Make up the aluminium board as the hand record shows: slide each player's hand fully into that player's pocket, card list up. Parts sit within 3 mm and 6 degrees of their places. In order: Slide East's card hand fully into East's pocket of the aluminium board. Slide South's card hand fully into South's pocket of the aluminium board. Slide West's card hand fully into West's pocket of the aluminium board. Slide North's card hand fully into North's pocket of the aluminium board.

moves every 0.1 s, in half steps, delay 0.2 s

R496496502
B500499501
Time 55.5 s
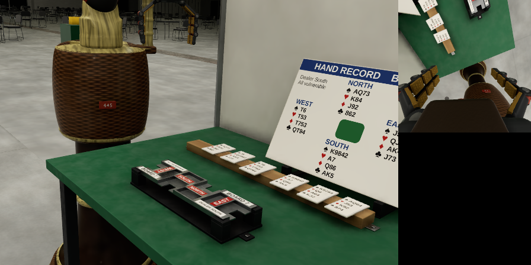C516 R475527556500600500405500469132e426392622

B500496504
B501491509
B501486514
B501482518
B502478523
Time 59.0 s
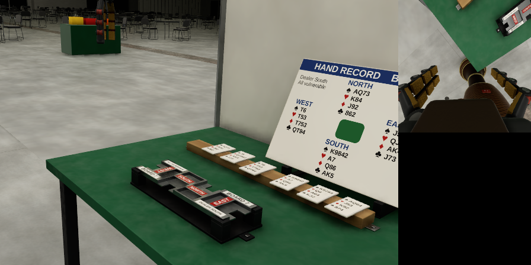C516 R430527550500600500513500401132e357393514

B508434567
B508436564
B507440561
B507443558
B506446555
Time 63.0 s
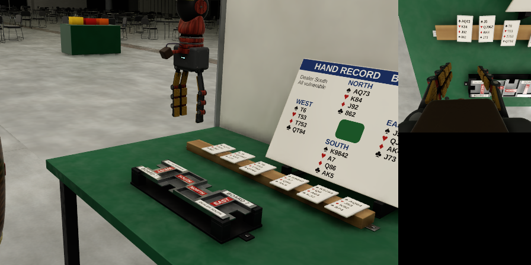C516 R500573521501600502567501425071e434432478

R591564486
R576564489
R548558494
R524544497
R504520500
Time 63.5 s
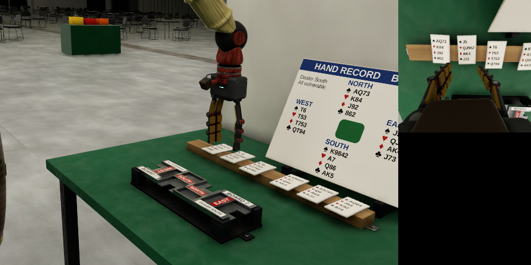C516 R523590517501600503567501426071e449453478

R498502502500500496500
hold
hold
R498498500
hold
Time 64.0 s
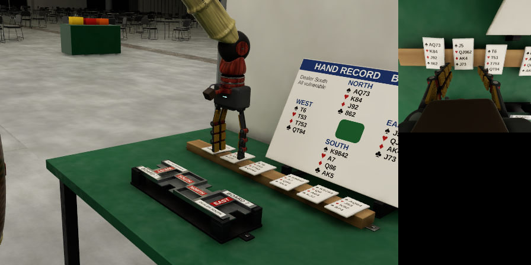C516 R524593517503600503567500426071e450455478

hold
R496494498
hold
hold
hold
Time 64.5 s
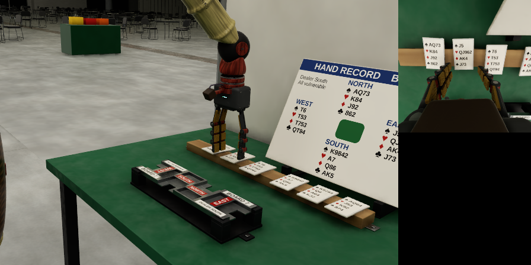C516 R523593517503600503567500426071e450455478

R498506500
R496514500500502500500
R496520500500504500500
R498514500
R498506500
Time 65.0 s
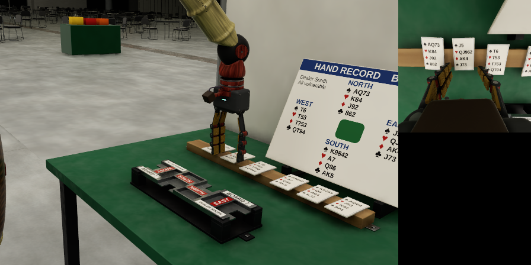C516 R523595517503600503567500425071e450456478

hold
R496496498
hold
R498496498500500500479
hold
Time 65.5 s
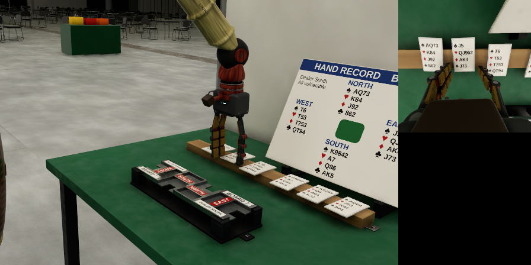C516 R523597517503600503566500425071e451458479

hold
hold
hold
hold
R496498500
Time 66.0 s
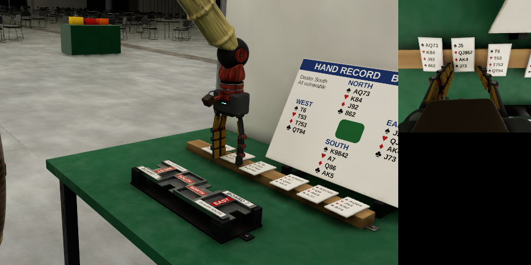C516 R523597517503600503566500425058e451458479

hold
hold
hold
R498478496
R499456488500496500500
R506438458500482498500
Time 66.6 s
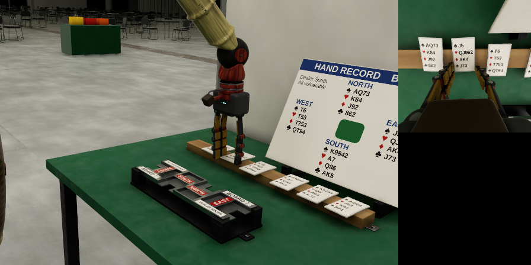C516 R523597517503600503566500425056e450457479

R509440424500468500500
R515460393500458502500
R519484377498452502500
R518500369498448502500
R518500371498446500500
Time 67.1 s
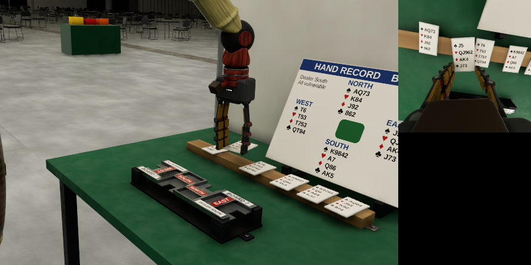C516 R526585500502600504583500444056e451446466

R520496371498446500500
R516496371496448500500
R516498371496448500500
R516498371496446498500
R516498371498446498500
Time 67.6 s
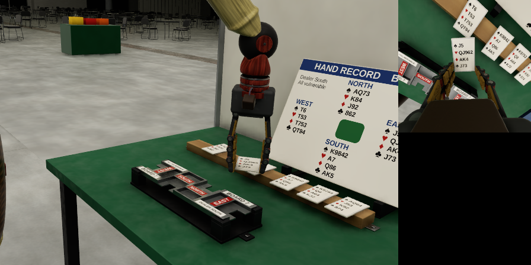C516 R531586469500600503599501484056e454445451

R516498371498448500500
R516498371498448500500
R518498373496448498500
R519500381496450498500
R513504395498456498500
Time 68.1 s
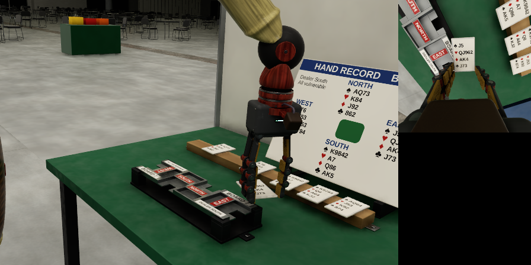C516 R536587431499600502593500537056e458447429

R507516428498468498500
R500524464498482498500
R490522496
R485510515
R487502515
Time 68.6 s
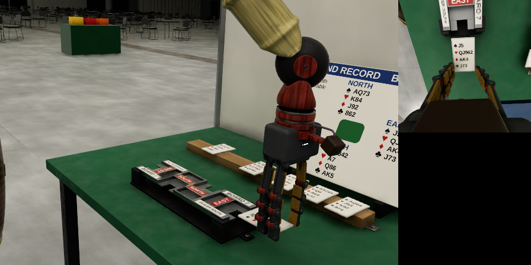C516 R538591411499600500578500562056e460453421

hold
hold
hold
R498496502
R496494506
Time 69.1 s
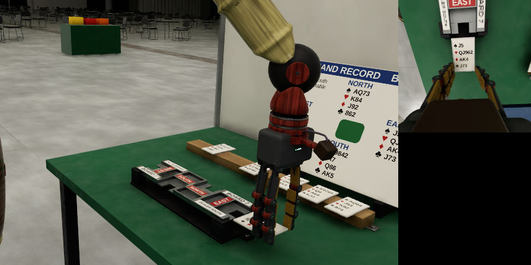C516 R537592413500600500578500562056e459452421

R494494510
R492494510
R490496508
R488496509
R488498509
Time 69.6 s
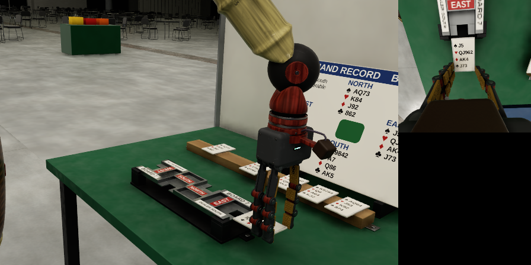C516 R536592415500600500578500562056e459451423

R490496508
R490496508
R490496510
R488498511
R490496508
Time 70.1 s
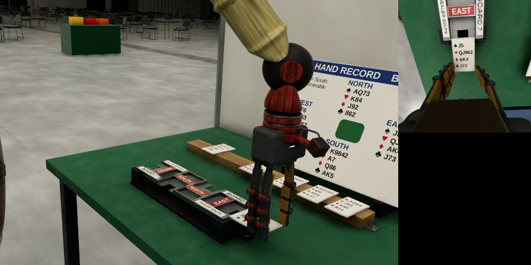C516 R534592417500600500578500562056e458450424

R490496506
R490496508
R488498509
R490498508
R490498508
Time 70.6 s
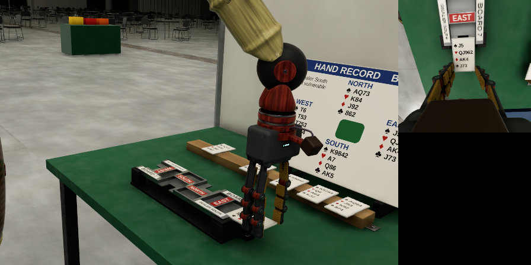C516 R533593419500600500578500562056e458449425

R490496508
R488496509
R488496511
R490498510
R490496508
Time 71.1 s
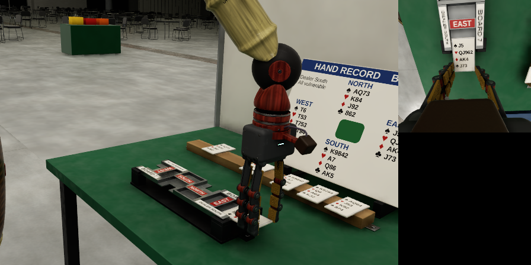C516 R531593422500600500578500562056e457448426

R490496508
R490496508
R488498509
R488496509
R490496508
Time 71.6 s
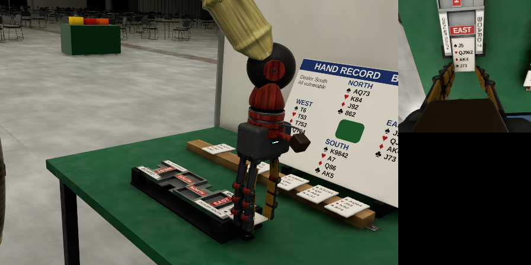C516 R529593424500600500578500562056e456447427

R494496504
hold
hold
R498496500500500500514
hold
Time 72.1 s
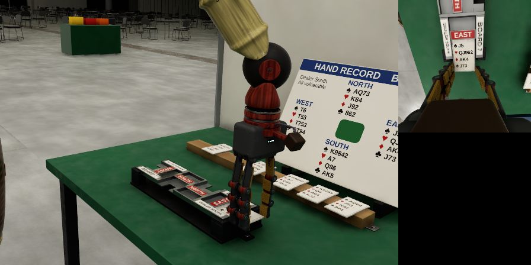C516 R528593426499600500578500562056e456447428

hold
hold
hold
hold
hold
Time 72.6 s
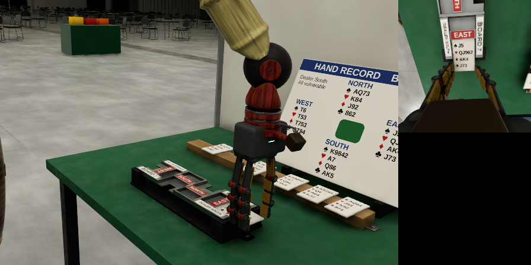C516 R528593426499600500578500562065e456447428

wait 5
R496494500
hold
hold
hold
R507502488
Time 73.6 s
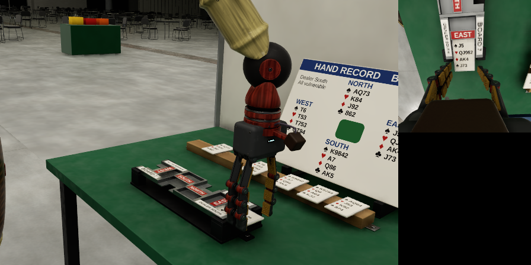C516 R528593426499600500578500562070e456447428

R519506475
R525510467
R525508471
R527504487
R532498505
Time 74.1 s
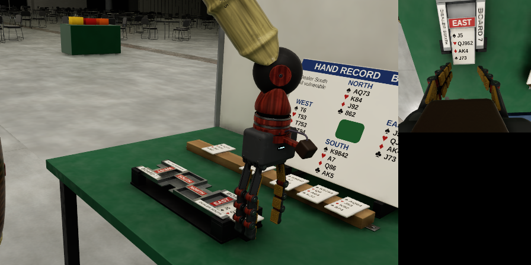C516 R533595420499600500578501562070e459452425

R531496525
R526496535
R510496538
R495494532
R479496529
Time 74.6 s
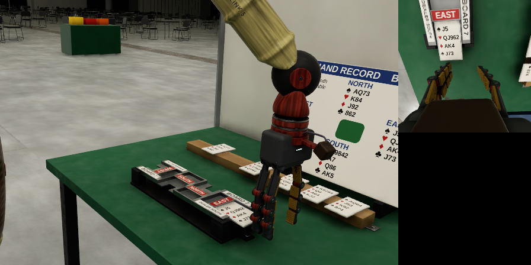C516 R540596425499600500578501562070e461456428

R475494529
R473494529
R473496527
R479498523
R487496515
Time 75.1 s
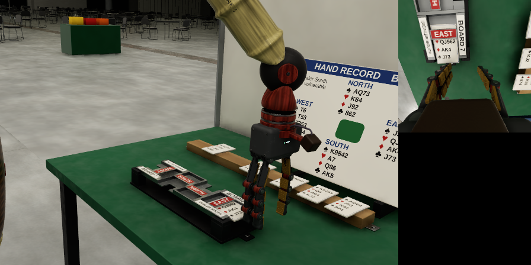C516 R535595433500600500578500562070e459453432

R492496506
hold
hold
R500482494500500500497
R506466492500502500500
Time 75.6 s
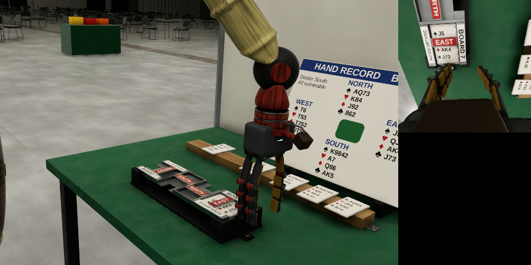C516 R534595435499600500578500562070e459452434

R512448505500516498500
R513444527500532500500
R516460553500550502500
R523482567502564502500
R525496575502572500500
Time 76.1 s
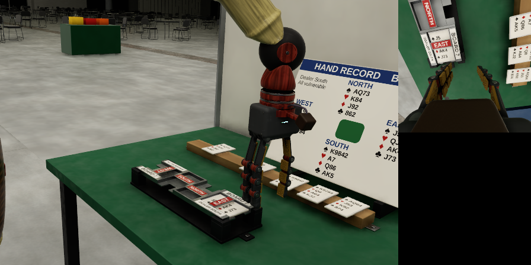C516 R537585439500600500590500544067e457447436

R527498573502574500500
R523500573502574500500
R523500571504572498500
R523500571504572498500
R523502573502572498500
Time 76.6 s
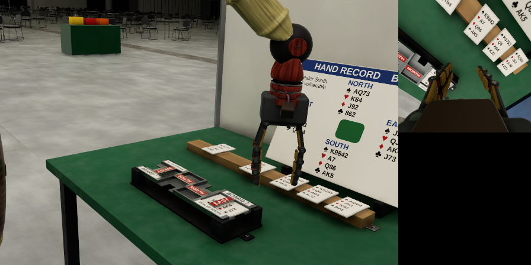C516 R545586459500600502598501479067e460454445

R523508567502568498500
R521516559502560498500
R514524541502542498500
R505526524502526498500
R498516508
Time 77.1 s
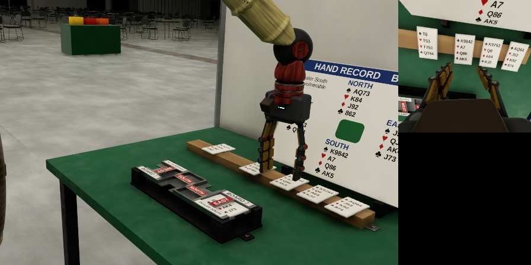C516 R551590475502600503572500430067e463463454

hold
hold
R496496500
hold
hold
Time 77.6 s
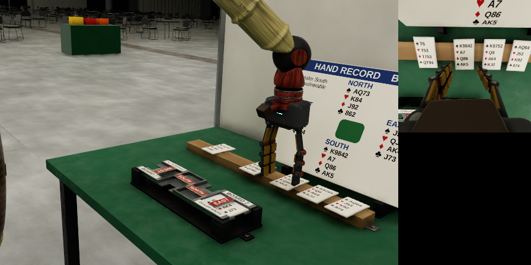C516 R551592476503600503568500427067e463465455

R496506500500502500500
R496516500500504500500
R496520498
R496514500500502498500
R496508500
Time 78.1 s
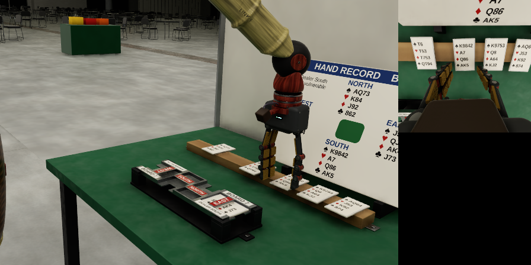C516 R551596476503600503567501426067e464467455

hold
hold
hold
R496496500500500500483
hold
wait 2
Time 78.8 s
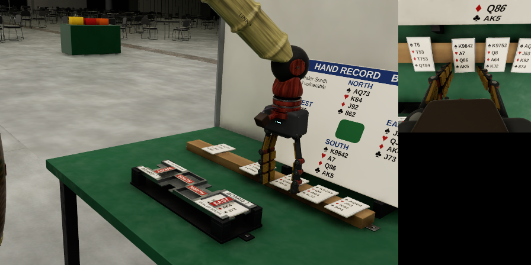C516 R551597476503600503566500425067e464468455

hold
hold
hold
R496498498500500500493
R496498498500500500504
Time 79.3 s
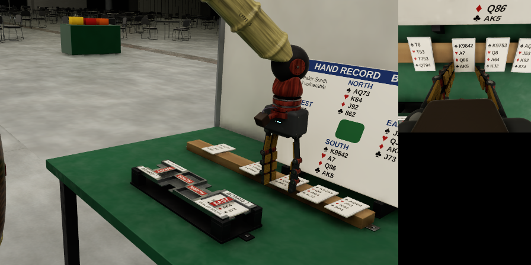C516 R551597476503600504566501425056e464468455

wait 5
R494476498
R486456495
R459436486
R425438475498500502500
R396456465498502502500
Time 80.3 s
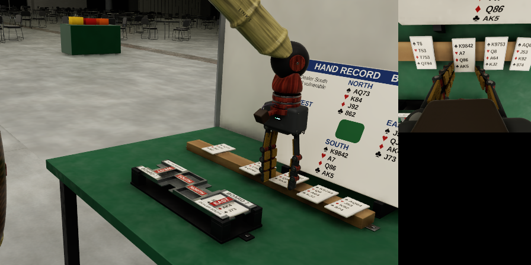C516 R550592475504600504566500425056e461459454

R380480459
R374498456
R376500455498500504500
R374500456496502504500
R374498456
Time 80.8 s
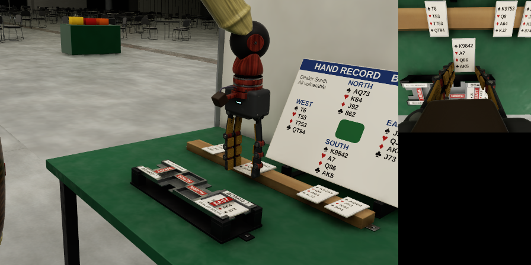C516 R521586466504600503566500425056e448437449

R372498458498502504500
R372498456
R374498456
R376498455498502504500
R382502459
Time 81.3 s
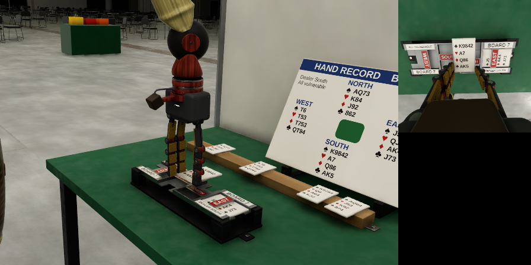C516 R488586454502600501565500424056e435425444

R396508465
R429518477498500502500
R462526490
R494524504
R511514514
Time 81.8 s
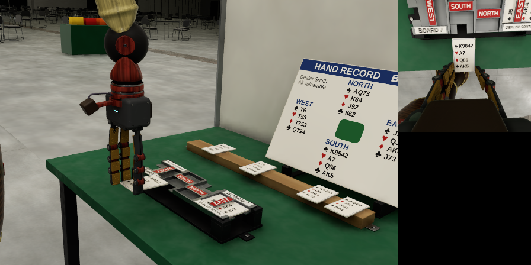C516 R463589446501600500564500423056e429422441

R510504510
R502498504
hold
hold
R498496500
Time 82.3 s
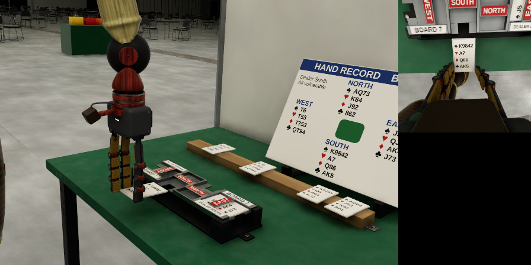C516 R465592448500600500564500423056e431424442

R502496502
R506498506
R506498508
R506496508
R506496508
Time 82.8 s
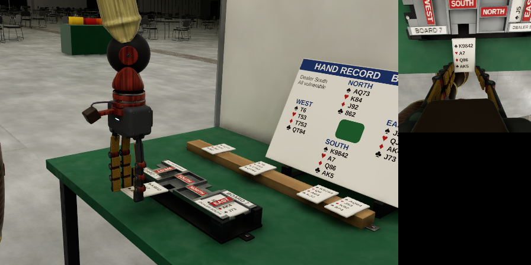C516 R466592448500600500564500423056e432425443

R506496508
R506496508
R506496506
R506498506
R506498508
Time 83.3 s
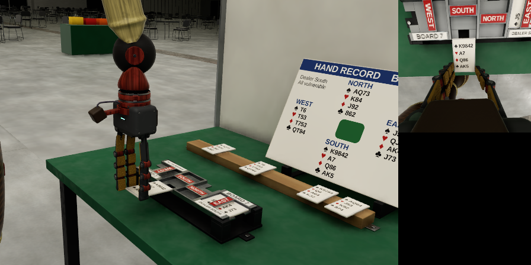C516 R468592450500600500564500423056e433425444

R506498508
R504498508
R504498506
R506496506
R506496508
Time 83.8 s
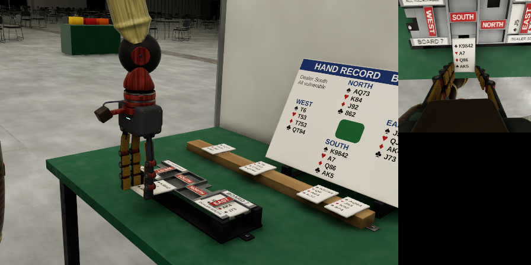C516 R470593452500600500564500423056e433426445

R506498508
R506500508
R506498508
R504496508
R504498506
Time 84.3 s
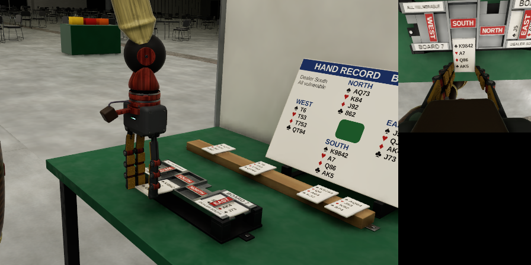C516 R473593454500600500564500423056e434427446

R506498506
R506498508
R506496508
R506496508
R506496506
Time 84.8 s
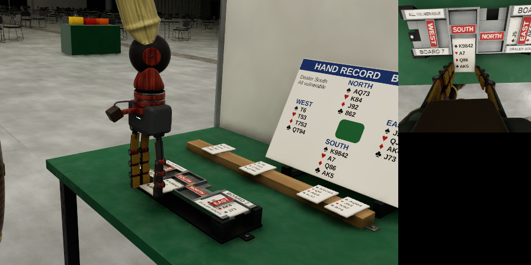C516 R475593456500600500564500423056e435428447

R506496506
R506496508
R506496508
R502496506
hold
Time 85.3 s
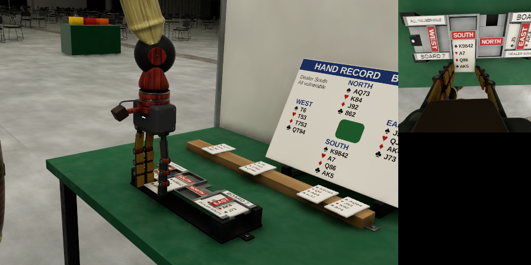C516 R478593458500600500564500423056e436428448

hold
R498498500500500500514
R498498500
hold
hold
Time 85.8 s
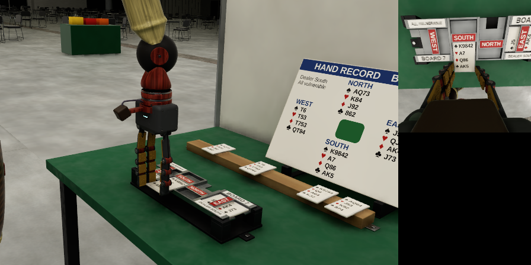C516 R478593458500600500564500423056e436429448

hold
hold
hold
hold
hold
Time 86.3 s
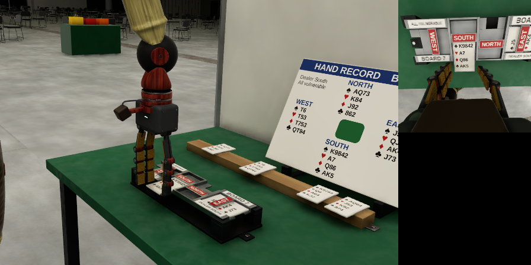C516 R478593458500600500564500423070e436429448

hold
R483500489
R471506477
R465508472
R471506471
R483502469
R500500466
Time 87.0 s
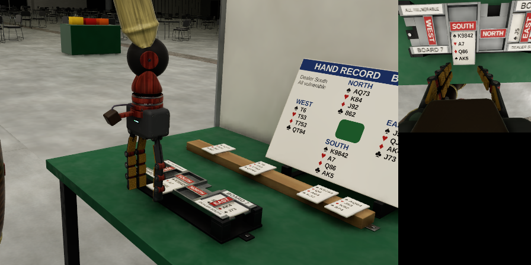C516 R472595453500600500564500423070e435428446

R520498465
R533498471
R535496486
R530496503
R523496515
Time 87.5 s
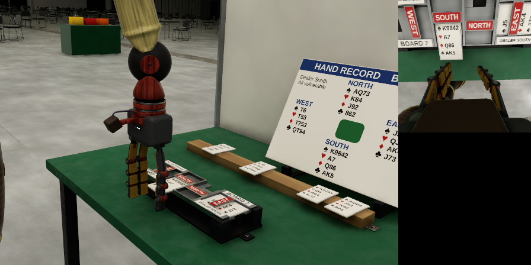C516 R478596445500600501564501423070e438430440

R523496519
R523496521
R521496519
R517496515
R510496510
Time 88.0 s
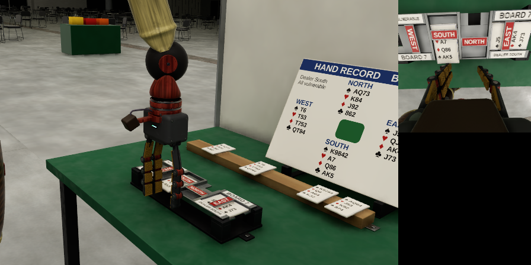C516 R485596450500600500564500423070e440432443

hold
hold
hold
R490482496500500500506
R488466495
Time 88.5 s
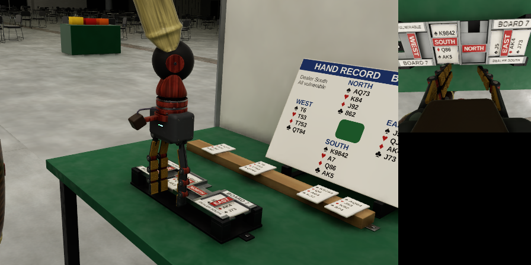C516 R486595451500600500564500423070e441432444

R504448508
R527444529500500498500
R559460557502500498500
R575484577
R586500584
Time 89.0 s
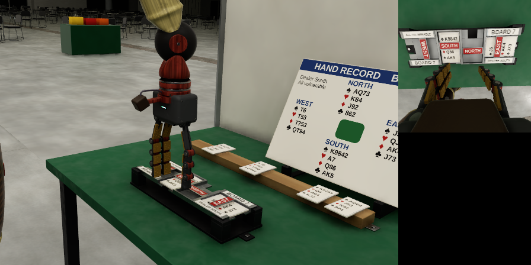C516 R490585454501600500564500423076e436426444

R586502586502498498500
R582500584
R580496583504498496500
R582498582
R582502582
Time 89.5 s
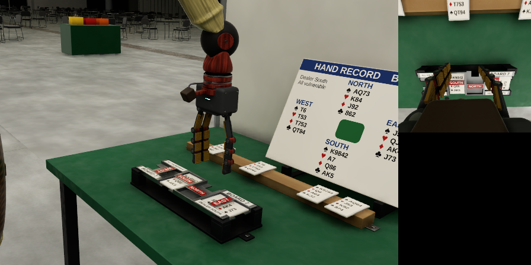C516 R515586479501600501565500424076e446438457

R575510577502500496500
R565518567
R542524544
R521526523504498496500
R506516508
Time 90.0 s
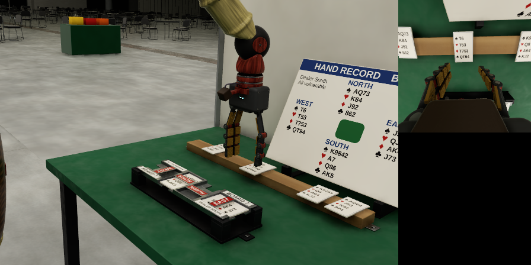C516 R533590497502600502565500424076e454455467

hold
R496496500
hold
hold
hold
